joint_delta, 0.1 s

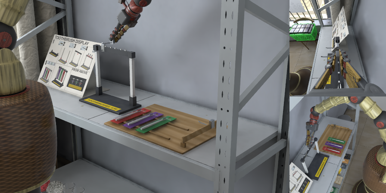R joints -5 31 14 84 -130 -67 -124, 645 253 332, -15 69 -71, 98 21 0, 12. Torso joints 255. Base. Camera -355 -1475 707, 53 78 -32, 82 -57 -2

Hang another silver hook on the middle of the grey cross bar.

R502499500501499499498488 B500500500
